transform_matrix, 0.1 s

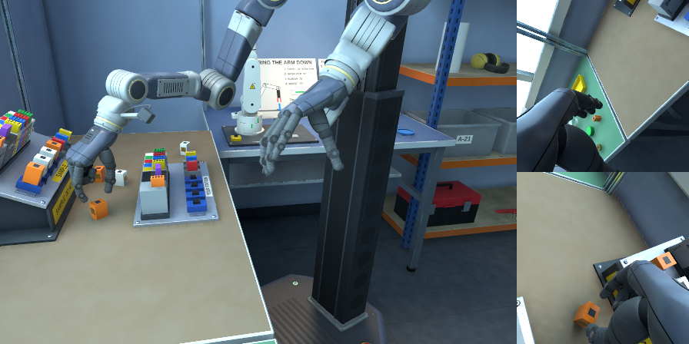R 596 -90 861, 0 0 -100, 96 29 0, 24, tips 15 20 124, 15 74 126, 7 43 74, -10 40 66, -22 39 60. L 341 280 1004, 15 36 -92, -92 38 0, 96, tips 15 12 123, 21 -106 124, 4 -106 125, -13 -107 122, -28 -104 102. Base. Camera 727 716 1244, -52 -75 -40, -83 56 3
right matrix: -0.291 0.957 -0.003 0.596 0.957 0.291 -0.002 -0.090 -0.002 -0.003 -1.000 0.861; gripper: 0.024; thumb: 0.015 0.020 0.124; index: 0.015 0.074 0.126; middle: 0.007 0.043 0.074; ring: -0.010 0.040 0.066; little: -0.022 0.039 0.060
left matrix: -0.353 -0.923 0.151 0.341 -0.850 0.384 0.361 0.280 -0.391 -0.001 -0.920 1.004; gripper: 0.096; thumb: 0.015 0.012 0.123; index: 0.021 -0.106 0.124; middle: 0.004 -0.106 0.125; ring: -0.013 -0.107 0.122; little: -0.028 -0.104 0.102
base: 0.000 0.000 0.000

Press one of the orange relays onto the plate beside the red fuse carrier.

right matrix: -0.283 0.959 0.003 0.595 0.959 0.283 -0.007 -0.090 -0.008 0.001 -1.000 0.843; gripper: 0.020; thumb: 0.015 0.023 0.125; index: 0.015 0.068 0.126; little: -0.021 0.039 0.059
left matrix: -0.353 -0.923 0.151 0.341 -0.850 0.384 0.360 0.280 -0.391 -0.001 -0.920 1.003
